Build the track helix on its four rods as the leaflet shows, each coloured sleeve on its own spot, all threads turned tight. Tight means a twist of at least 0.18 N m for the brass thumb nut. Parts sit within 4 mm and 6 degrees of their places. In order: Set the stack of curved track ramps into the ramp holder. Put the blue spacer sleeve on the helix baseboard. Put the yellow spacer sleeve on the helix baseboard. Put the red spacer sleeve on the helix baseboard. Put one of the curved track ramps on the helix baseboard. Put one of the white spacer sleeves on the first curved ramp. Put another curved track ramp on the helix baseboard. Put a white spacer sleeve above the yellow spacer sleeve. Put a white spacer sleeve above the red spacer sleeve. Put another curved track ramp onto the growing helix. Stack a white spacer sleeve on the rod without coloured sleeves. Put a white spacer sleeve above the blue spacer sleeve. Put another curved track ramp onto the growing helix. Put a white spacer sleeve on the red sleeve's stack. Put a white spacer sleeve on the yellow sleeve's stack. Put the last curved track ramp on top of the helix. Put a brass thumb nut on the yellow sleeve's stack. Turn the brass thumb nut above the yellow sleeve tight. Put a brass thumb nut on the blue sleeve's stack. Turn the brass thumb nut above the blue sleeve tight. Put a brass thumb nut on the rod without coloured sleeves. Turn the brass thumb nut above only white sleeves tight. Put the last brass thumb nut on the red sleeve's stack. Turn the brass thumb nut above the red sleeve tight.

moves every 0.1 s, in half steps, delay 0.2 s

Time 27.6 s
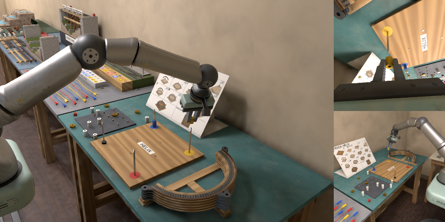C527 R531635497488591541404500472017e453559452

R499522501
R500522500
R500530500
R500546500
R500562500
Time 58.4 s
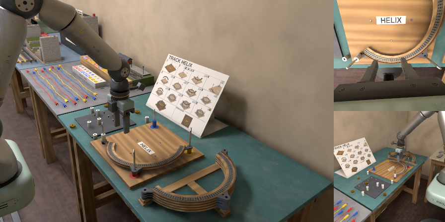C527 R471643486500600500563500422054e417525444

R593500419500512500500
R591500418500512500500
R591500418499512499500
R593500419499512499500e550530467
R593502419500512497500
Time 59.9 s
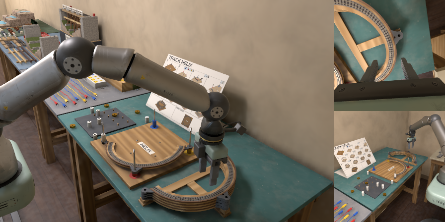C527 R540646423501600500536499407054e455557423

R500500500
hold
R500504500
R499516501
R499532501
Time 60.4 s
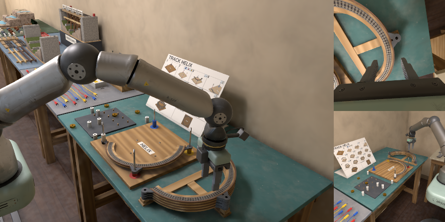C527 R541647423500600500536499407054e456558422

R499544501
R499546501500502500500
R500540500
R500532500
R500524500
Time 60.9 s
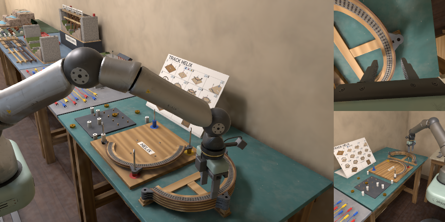C527 R541656423500600500535499406054e458561423

R500520500
hold
R500502500
R500500500500500500460
R500500500500500500460
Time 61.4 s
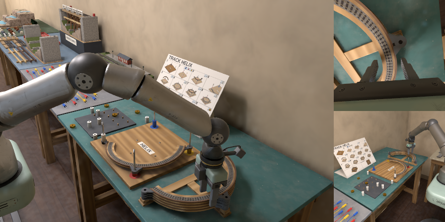C527 R541662423500600500535499406054e459564423

R500500500500500500460
hold
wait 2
R500480500
R500458500
R500438500
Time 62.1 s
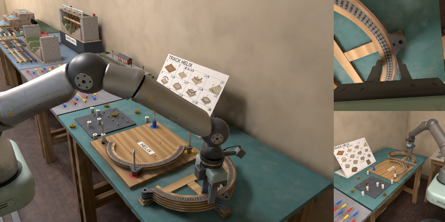C527 R541662423500600499535499406034e459563423

R499430504500496500500
R493432520500486500500
R486444543500474500500
R476464572500458500500
R468480597501444501500
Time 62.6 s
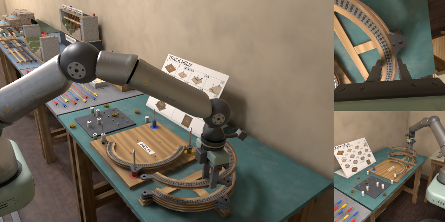C527 R540647425501600499539499408034e455557423

R464488607501438501500
R464490610500436500500e484482524
R463492609500436500500
R463492609501436501500
R463490609501436501500
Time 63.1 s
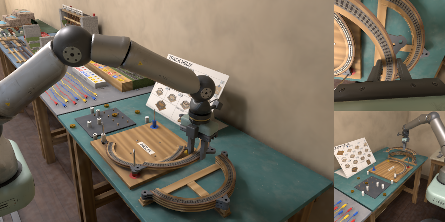C527 R531640454501600500584499445034e449549432

R463490609500436500500
R463492609500438500500
R464492610501436501500
R464492610501436501500
R463492609500436500500
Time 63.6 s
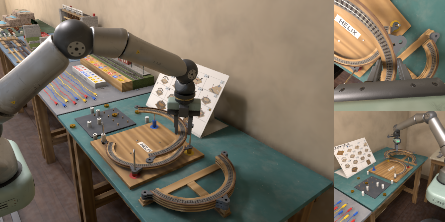C527 R521638481500600500600500498034e447548440

R463492609500436500500
R464492607501436501500
R464492607501436501500
R464492607501438499500
R466498598501444499500
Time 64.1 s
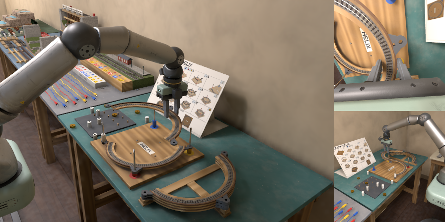C527 R511636514499600500578500562034e448553455

R471504584500450500500
R481512558500466500500
R489518530500482500500
R496512510
hold
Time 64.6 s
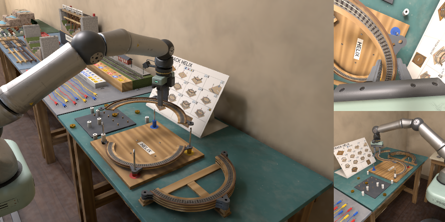C527 R504636535500600500545500589034e449560465

R500500500500500500500
hold
R500502500
R499510499499500501500
R497520497
R499522499
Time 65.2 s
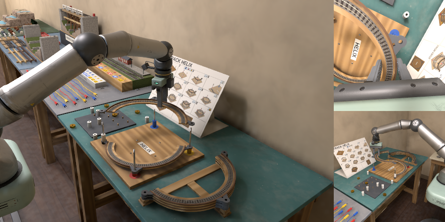C527 R503638537500600500542500591034e449561466

R500520500
R500524500
R500530500
R500528500
R500524500
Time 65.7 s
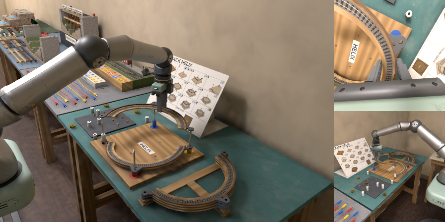C527 R503646537499600500542501591034e450564467

R499522499
R500522500
R500530500
R500540500
R500546500e511522502
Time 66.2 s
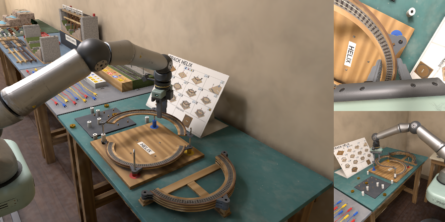C527 R503653537499600500542501591034e452566468

R500546500e514526502
R500534500
R500522500
R500510500
R500504500
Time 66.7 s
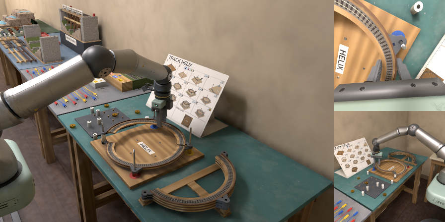C527 R503663537499600500542501591034e454571468

hold
hold
R500500500500500500513
hold
hold
hold
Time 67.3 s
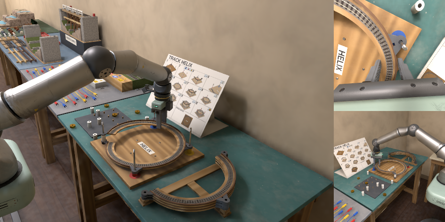C527 R503664537500600499542501591047e454572468

R500496500
R500478500
R500456500
R497436503500502500500
R494428510500510500500
R478440534500532500500
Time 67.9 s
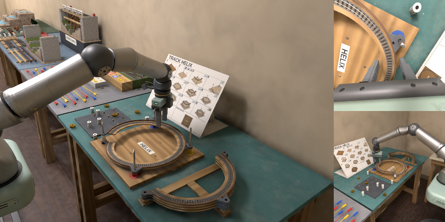C527 R503659537500600500542500591047e453569468

R461464559500558500490
R448494580500576500500
R443518586500586500500
R447546581500580500500
R456560568500568500500
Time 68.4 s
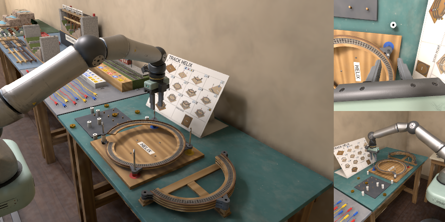C527 R493647551500600500580500560037e444566480

R473558543500544500500
R487546521500520500500
R496524507500508500500
R499508501
hold
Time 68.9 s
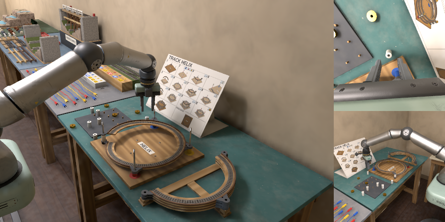C527 R485660564500600500598500521037e441574490

hold
R500516500
R499532501
R499540501
R500538500501500499500
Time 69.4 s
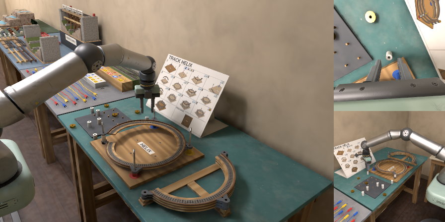C527 R485662564500600500598500520037e441575490

R500534500
R499528499
R500516500
hold
hold
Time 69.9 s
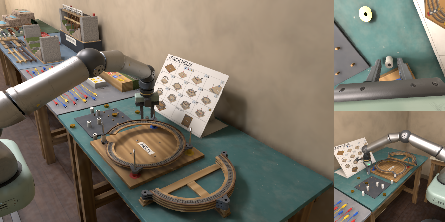C527 R485672564500600500598500520037e442580492

R500498500500500500463
hold
hold
hold
hold
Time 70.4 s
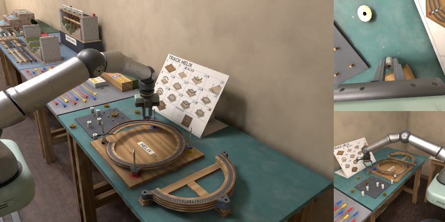C527 R485672564500600500598500520017e442580492

hold
R500480500
R500456500
R500434500
R500422500
R500416497
R505418491499504501500
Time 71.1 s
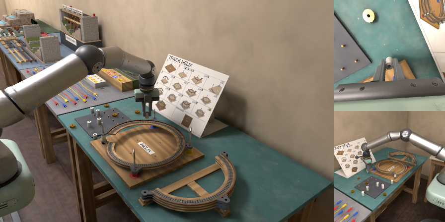C527 R485662564500600500598500520017e440573490

R522430469499518501500e504468471
R539446444500532500500
R555462423500542500500
R561474413500548500500
R567480407500552500500
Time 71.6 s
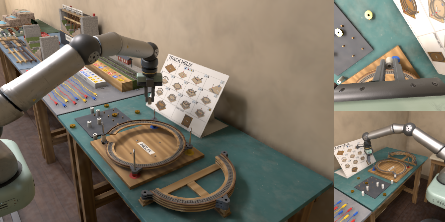C527 R491643555500600501600500503017e441563481

R567480407500552500500
R565482408500552500500
R567482407500552500500
R567480407499552501500
R567480407500552500500
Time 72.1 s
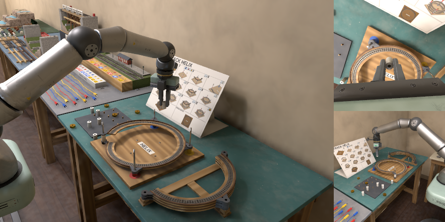C527 R509637530500600501589500454017e445557468

R567482407499552499500
R564482410500550500500
R554486425500542500500
R543492439500534500500
R526508462499522499500
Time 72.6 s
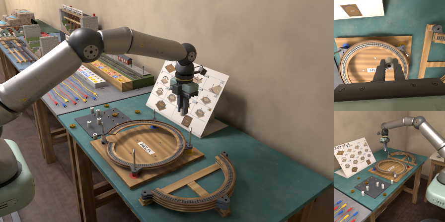C527 R527632504500600500557500418017e450557459

R514520481500510500500
R505514494500504500500
R501504499
R499500501
hold
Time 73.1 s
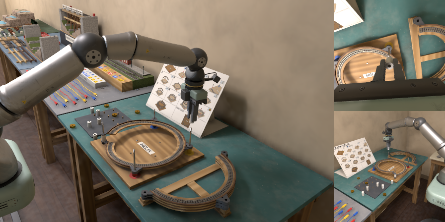C527 R532634497500600500544500410017e452559457

R500502500
R499514501
R499528501
R499528501
R499524501
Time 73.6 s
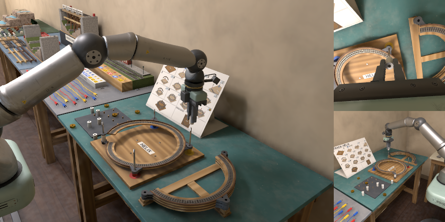C527 R532636497500600500544500410017e452559457

R500524500
R500528500
R500544500e511514494
R500560500
R500568500
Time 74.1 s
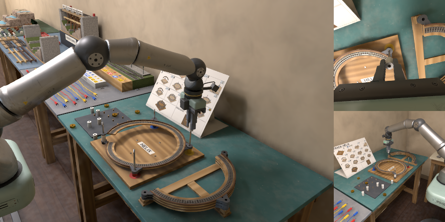C527 R531645497500600500544500410017e454562457

R500562500
R500546500
R500530500
R500512500
hold
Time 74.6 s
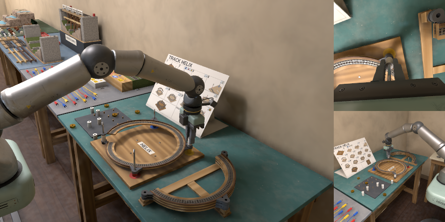C527 R532660497500600500544500410017e457568458

hold
R500500500500500500519
hold
hold
hold
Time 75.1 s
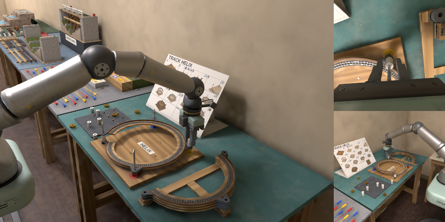C527 R532660497500600500544500410036e457568458

R500496500
R500480500
R500458500
R499432501
R495418503
R474428511
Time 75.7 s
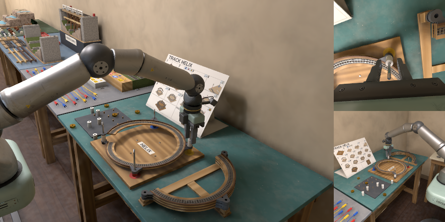C527 R532656497500600500544500410036e456566457

R449446521500502500503
R423472533500504500500
R403494540500504500500
R394508545499504501500
R394512545499506501500
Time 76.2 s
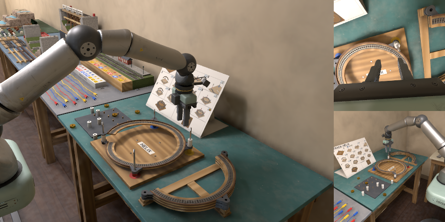C527 R518639503501600500543500410039e443549458

R395516546500506500500
R394516545501504501500
R394516545501504501500
R396518544500506500500
R395518546
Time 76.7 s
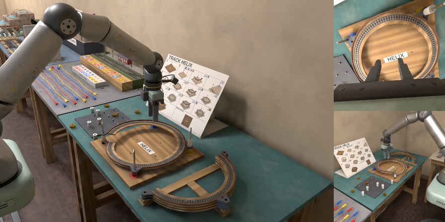C527 R492643514501600500539500408039e432540462

R396518544499504501500
R396518544499506501500
R394518545
R394516545501504501500e466492520
R395518543501506501500e466496523
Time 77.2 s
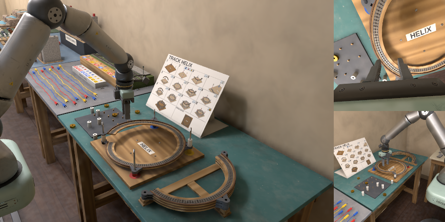C527 R460649528501600499534499406039e417534470

R396518544500506500500e463500529
R395518546500504500500
R403518540500504500500
R417518536
R445524523
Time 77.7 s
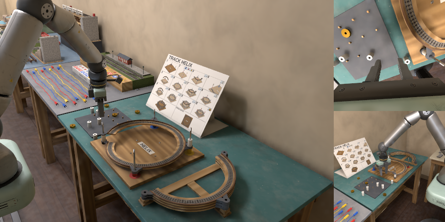C527 R431653541500600500530500404039e407534478

R472528510
R490520505501502501500
hold
hold
hold
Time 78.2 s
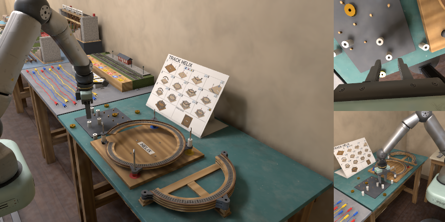C527 R420659545500600500528500404039e405536483

R500516500
R499532501
R499538501
R499538499
R500534500
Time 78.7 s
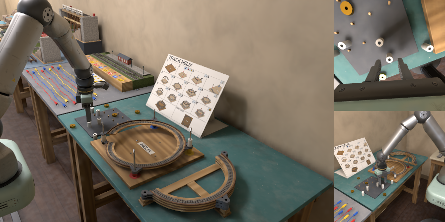C527 R420663545500600500528500404039e405538485

R500526500
R500514500
hold
hold
R500500500500500500461
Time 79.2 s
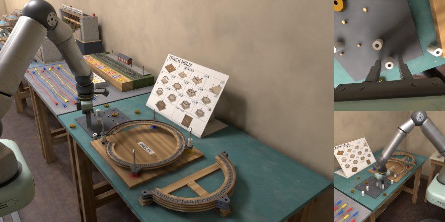C527 R420670545500600500528500404039e407542489

hold
hold
hold
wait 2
R500478500
R500454500
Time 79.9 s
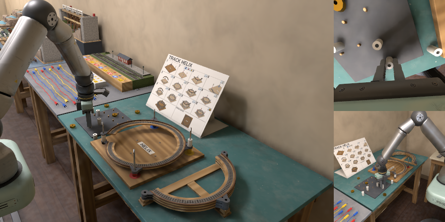C527 R420670545500600500528500404016e407542489

R500432500
R501420499
R505414494
R512420484
R530440457
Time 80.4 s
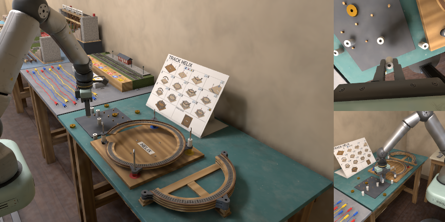C527 R420652545500600501528501404016e403533479

R550458432
R563472414
R567482407
R569486404
R571488405
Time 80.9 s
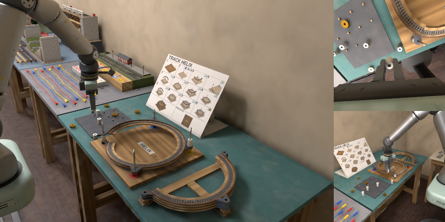C527 R434640526500600501528501404016e402524463

R571486405
R571486405
R569486404
R568486405
R568486405
